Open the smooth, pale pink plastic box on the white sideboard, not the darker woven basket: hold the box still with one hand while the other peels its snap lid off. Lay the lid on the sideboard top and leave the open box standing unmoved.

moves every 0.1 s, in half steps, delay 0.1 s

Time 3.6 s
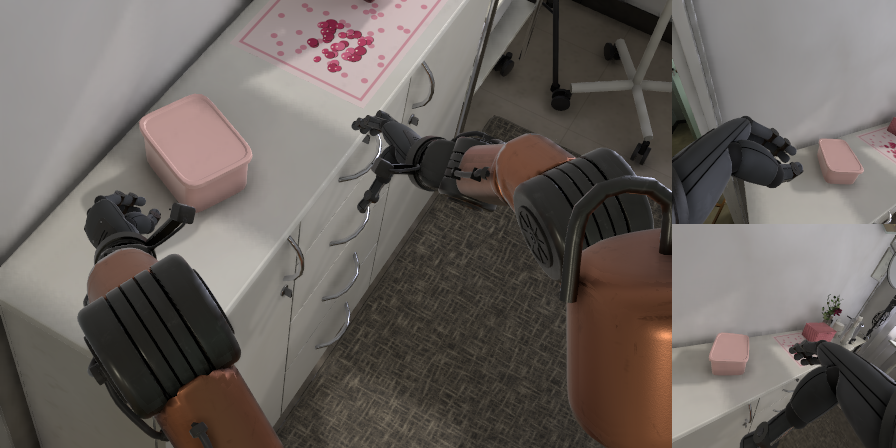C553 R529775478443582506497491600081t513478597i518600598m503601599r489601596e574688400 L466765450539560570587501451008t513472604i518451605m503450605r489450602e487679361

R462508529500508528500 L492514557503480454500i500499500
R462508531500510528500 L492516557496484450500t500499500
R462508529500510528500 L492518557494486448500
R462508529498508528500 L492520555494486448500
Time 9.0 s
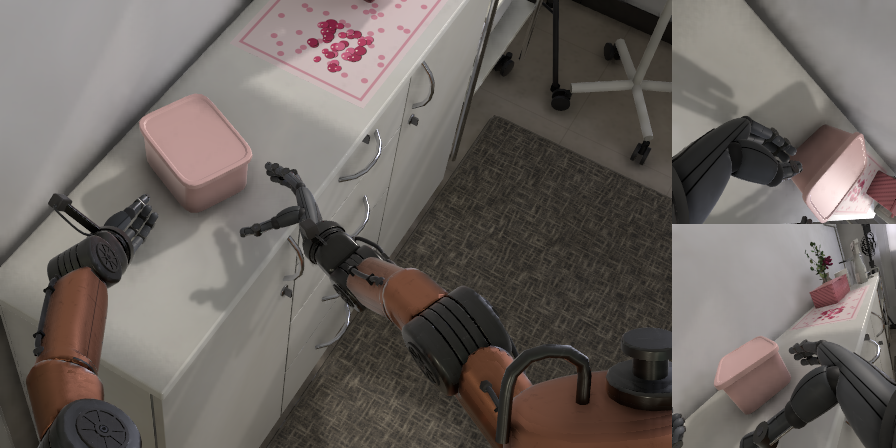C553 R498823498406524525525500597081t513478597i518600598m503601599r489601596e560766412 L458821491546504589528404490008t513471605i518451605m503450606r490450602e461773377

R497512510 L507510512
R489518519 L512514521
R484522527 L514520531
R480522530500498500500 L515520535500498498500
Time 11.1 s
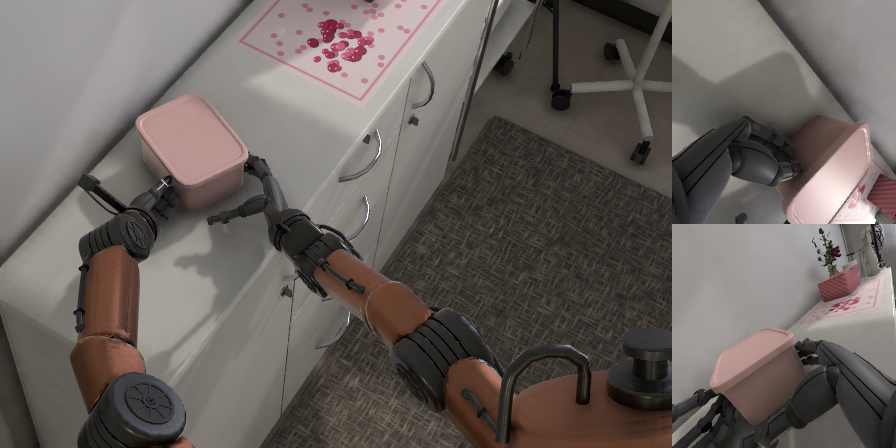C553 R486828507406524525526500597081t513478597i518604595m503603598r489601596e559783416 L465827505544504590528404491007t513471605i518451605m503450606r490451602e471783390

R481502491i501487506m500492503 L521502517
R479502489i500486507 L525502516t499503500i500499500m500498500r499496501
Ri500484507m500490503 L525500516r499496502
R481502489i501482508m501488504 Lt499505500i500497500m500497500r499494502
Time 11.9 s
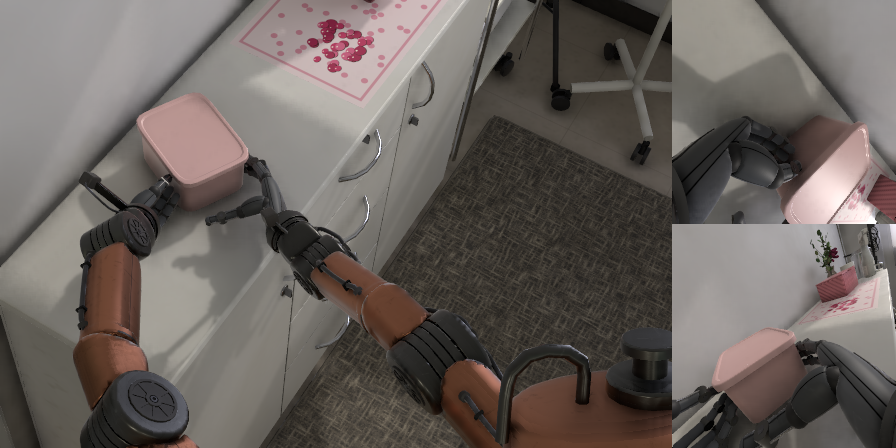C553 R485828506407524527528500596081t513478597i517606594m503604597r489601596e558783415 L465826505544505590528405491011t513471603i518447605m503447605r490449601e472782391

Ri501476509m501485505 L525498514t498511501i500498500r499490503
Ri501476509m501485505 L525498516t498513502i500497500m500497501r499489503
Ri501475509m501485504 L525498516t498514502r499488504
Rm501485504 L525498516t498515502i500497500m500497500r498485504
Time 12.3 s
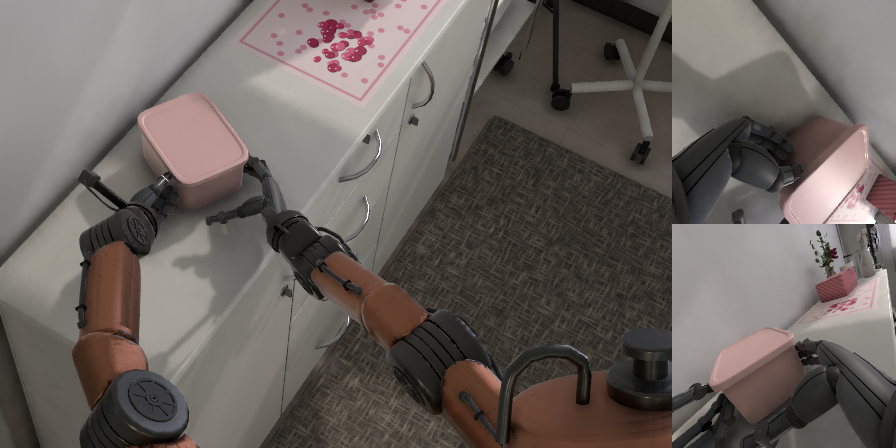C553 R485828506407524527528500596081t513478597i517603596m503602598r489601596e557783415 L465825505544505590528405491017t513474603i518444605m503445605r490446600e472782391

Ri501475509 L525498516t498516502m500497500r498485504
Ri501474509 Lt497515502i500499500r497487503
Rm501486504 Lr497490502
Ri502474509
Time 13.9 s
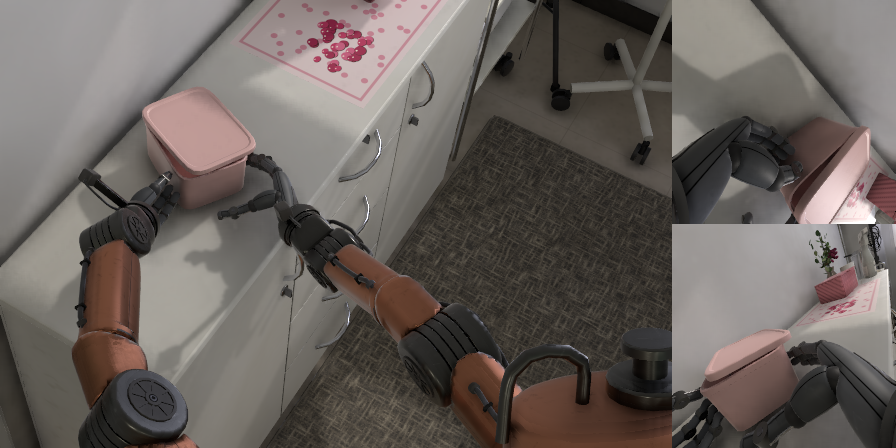C553 R490828509406524525526500597081t513478598i517589602m503591602r489601596e561783417 L465825505544505589528405491011t514471602i518450604m504446604r489445603e472781390

R513498513i500496501m501508498 L496498498t499503501i500495501m500497501
R515494515i500501500m500506498 L490494495t499510502i500491501m500493501r500495500
R513490513i501512497 L490492497500498496500t499513502i500489501m500492500r500493500
R507486508i500515495m500501499 L494490500499496492500m500494500
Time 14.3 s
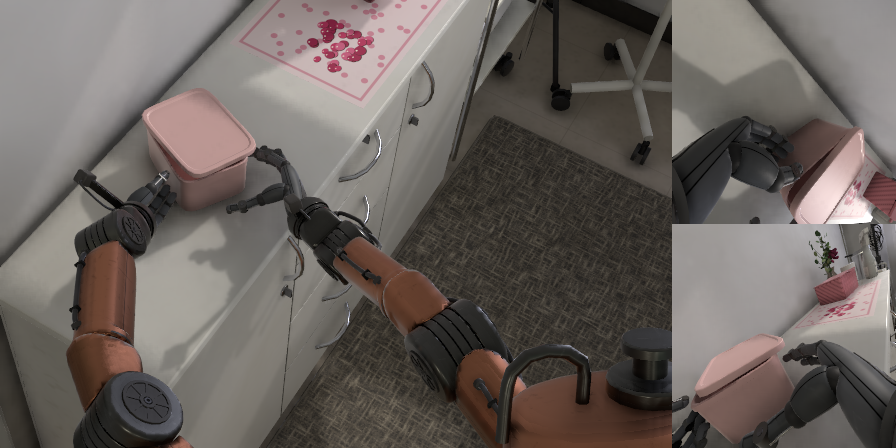C553 R493826511406524524525500597081t513478597i517587603m503600599r489601596e563782419 L464823504544503590527404491025t513478604i517441605m504440605r489440602e470780389

R504484506i500512495 L494488502499494490500t500509501i500493500m500494500r500494500
R504486506i500507497 L494486504499496492500t500506500i500495500m500495500r500495500
R504484506i500503498 L494486504499496492500i500496500
R502486506 L496488504499496492500
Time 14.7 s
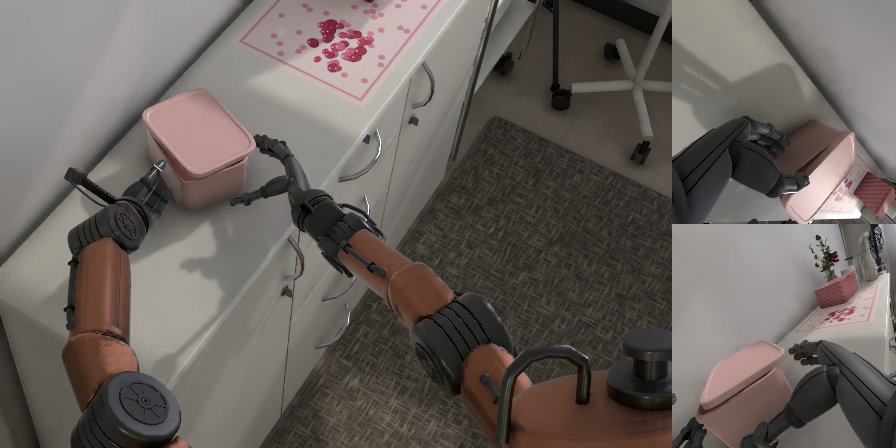C553 R493822512406524524525500597081t513478598i517599598m503600599r489601596e564779419 L462819504541501591521403492040t513487604i517434605m503434605r489434602e470779389

R502494506 L496494502
hold
hold
hold
hold
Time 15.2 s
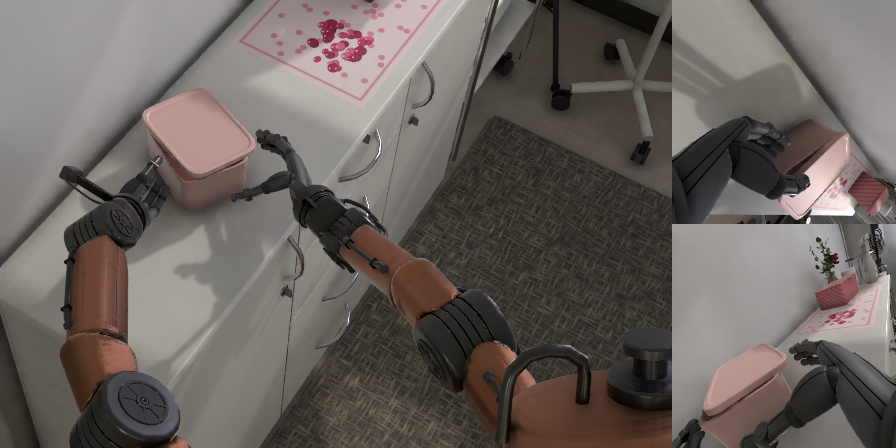C553 R494821512406524524525500597081t513478598i517600598m503600599r489601596e564777419 L462818503540500592519402492042t512488604i518433605m503433605r489433602e470778388

hold
hold
L500504504
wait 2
R494504496500506500500 L501502510500508500500
R487504491500512500500 L501502514500516500500
R485502491500510500500 L505504512500512500500
R490504495 L509504509
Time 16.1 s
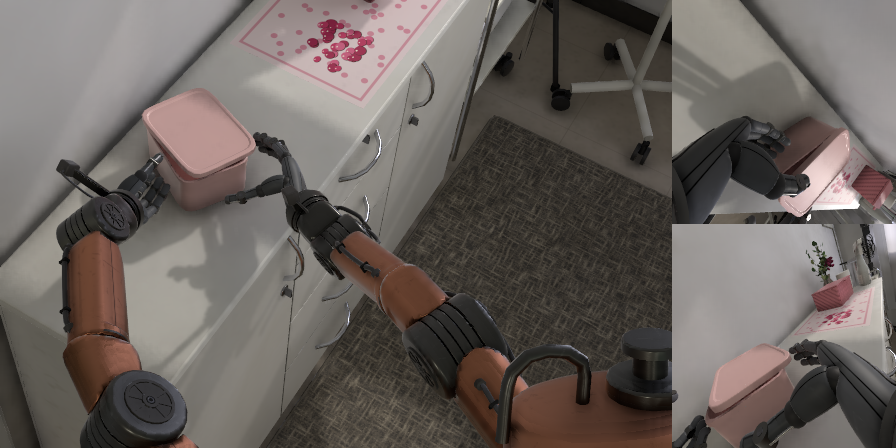C553 R491821510408524530530500595081t513478598i517600598m503600599r489601596e560776416 L462818505547500588518402490042t512488604i517433605m503433605r489433602e472783391

R492504495 L509502509
R492504495 L507504510
R492504495 L505504508
R494504496 L505504508
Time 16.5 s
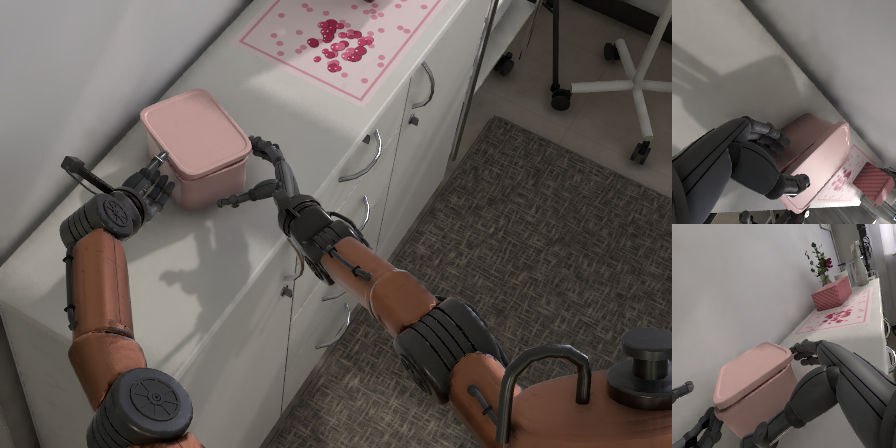C553 R489821508408524530531500595081t513478598i517600597m503600599r489601596e558776414 L463818506547500588518402490042t512488604i517433605m503433605r489433602e473783392

R494504496 L505504508
R494504498
R496504500 L502504506
hold
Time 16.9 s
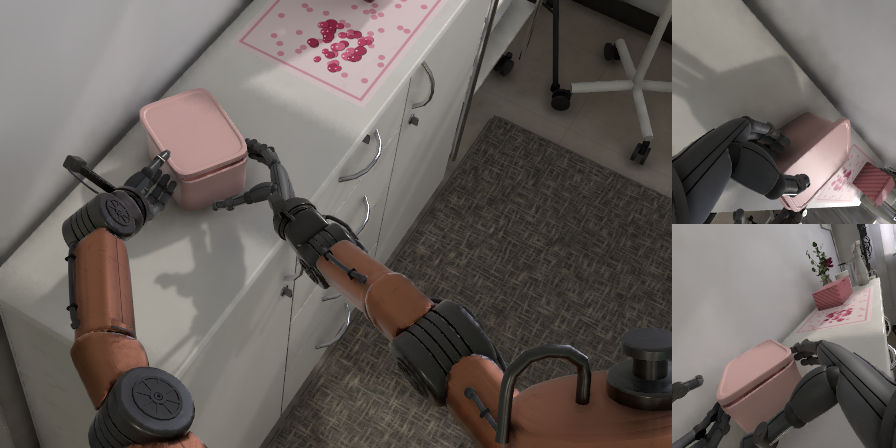C553 R488821507408524530531500595081t513478598i517601597m503600599r489601596e558776414 L464818506547500588518402490042t512488604i517433605m503433605r489433602e474783392

Lr500499500
hold
Ri501498502
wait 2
Ri500497502 L502504506
hold
Ri500496501
hold
Ri500496501
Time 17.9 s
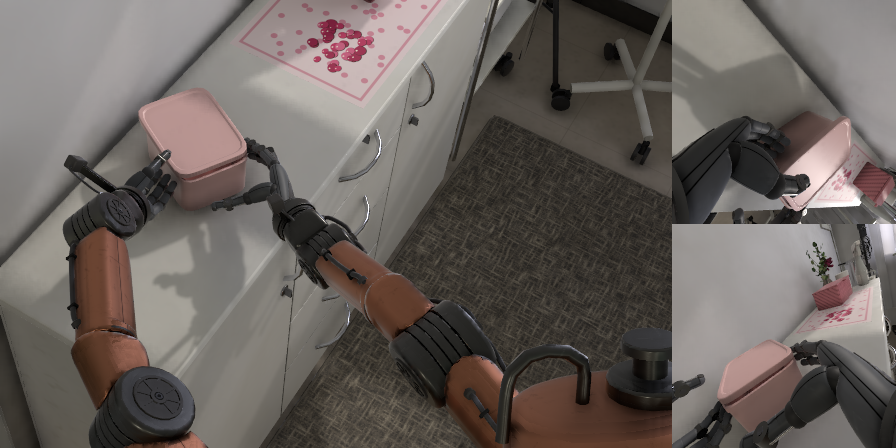C553 R488821507408524530531500595081t513478597i518601597m503600599r489601596e557776413 L464818506547500588518402490042t512488604i517433605m503433605r490433602e474783392

R504504506i500496502
R509506509i500496502 L500502504
R513506513i500496502 L498500506
R513506515 L495494508500498500500
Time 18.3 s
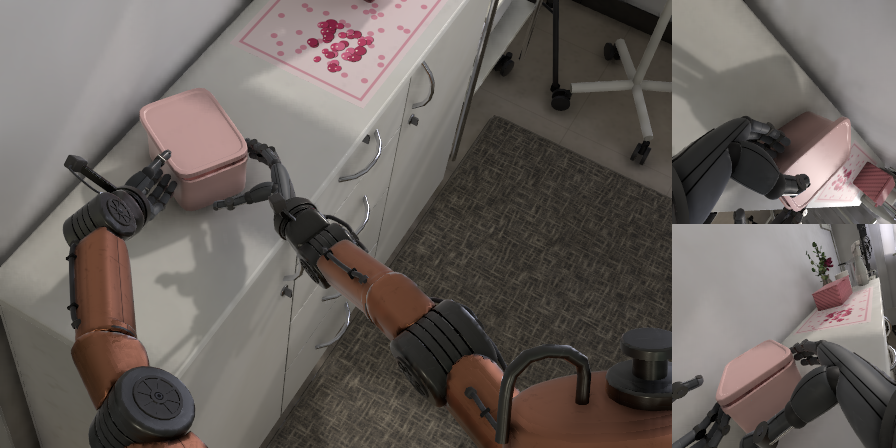C553 R489821508408524530531500595081t513478597i518599598m503600599r489601596e558776414 L464818506547500588518402490042t512488604i517433605m503433605r490432602e474783392

R511504515i500501500 L497490508500496500500
R507504514i500503499 L497486508498494500500
L497484508
R503504508 L499484508500498500500
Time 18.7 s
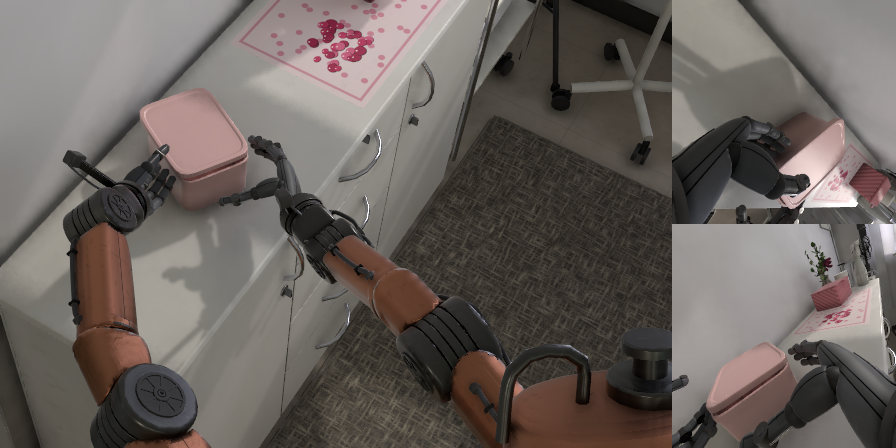C553 R490821510408524530531500595081t513478598i518598599m503600599r489601596e560777416 L463815507545500589518402491042t513488604i517433605m503433605r489432602e475781393

R499504508 L500484506
L502486506
R496504504 L502488506
R496502500 L503488508
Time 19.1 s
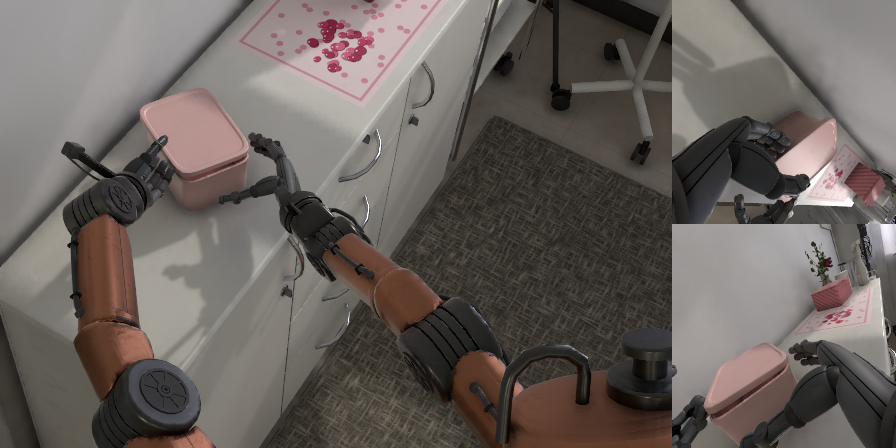C553 R490821511408524530531500595081t513478598i518600598m503600599r489601596e560778416 L464810507544500590518402491042t513488604i517433605m503433605r489432602e476779393

R494502498 L505488510
R494502500 L509490511
R496504502 L513492513
R498504502 L515494515
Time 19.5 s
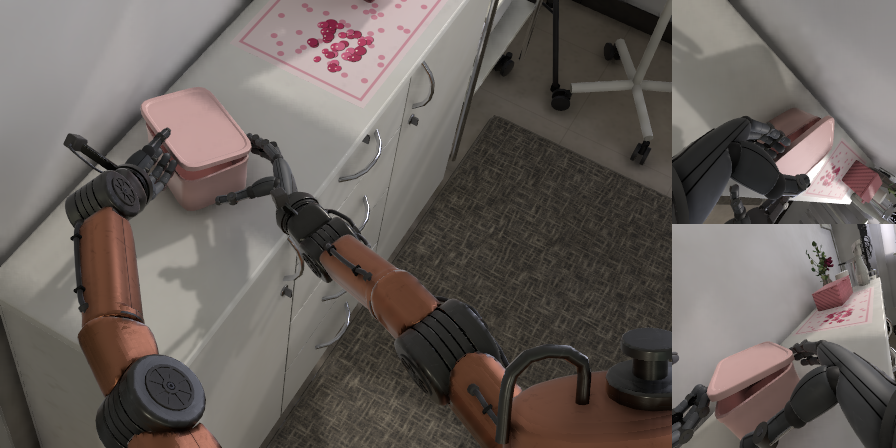C553 R489821510408524530531500595081t513478598i518601598m503600599r489601596e559778415 L464808508544500590518402491042t513488604i517433605m503433605r489432602e477778394

R498504500 L517494517
R496504500i501495502 L519496517
L521498519
Ri502491505 L521498519r499499501
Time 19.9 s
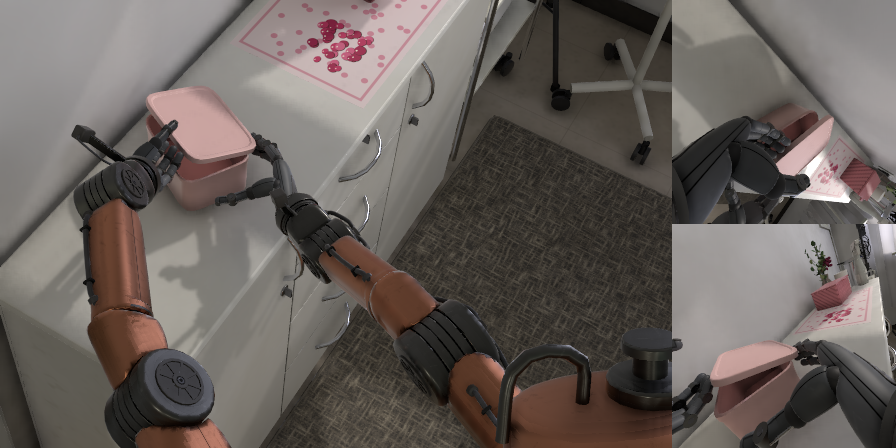C553 R489821510408524530531500595081t513478597i516606594m503600599r489601596e559778415 L467805510544500590519402491042t513488604i517433605m504433605r490433602e479777395

R494500500i503488507 L519502517
Ri503487507 Lm499496502
Ri504485508
Ri504484508 Lm498493503
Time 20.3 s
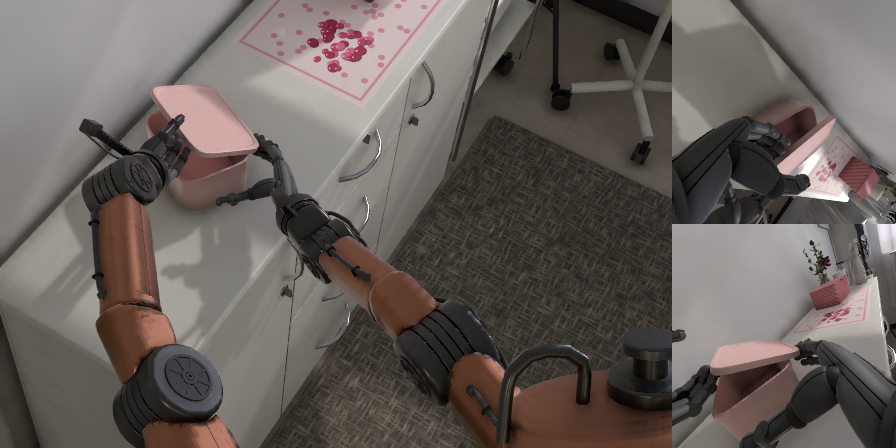C553 R489822510408524531532501595081t513478597i515607593m503600599r489601596e559778415 L469804511543500590519402491040t513488604i517433605m504437603r489432602e481777396

Ri505483508 Lm498492503
Ri505483508 L511508509500498498500m498491503
Ri505482508 L508508505498490496500m497490503
Ri506482508 L504510502497484492500m497490502
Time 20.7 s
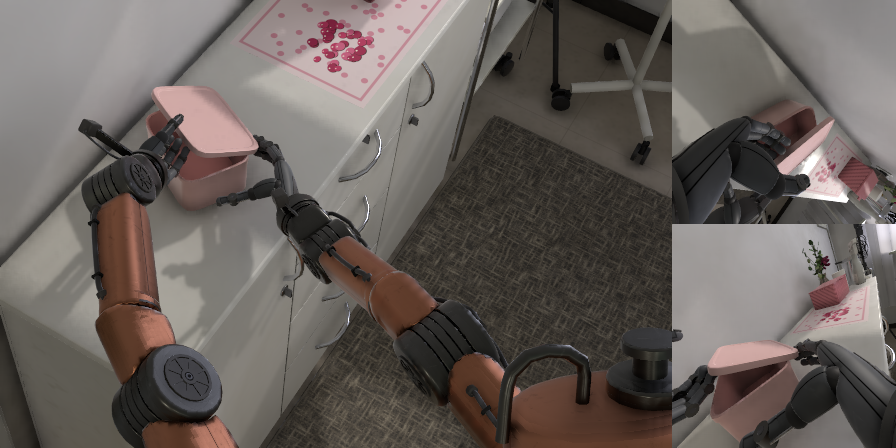C553 R490822510408525531532501595081t513478597i515604595m503600599r489601596e559778415 L468804511541500591519402492040t513488604i517433605m504437604r489432603e480775395

Ri506482508 L504510500497484490500m497489502e468476470
L504512502497484488500e472482474
L504512502497482486500m497490502e476480476
Ri504485506 L504512504499486480500m497490502
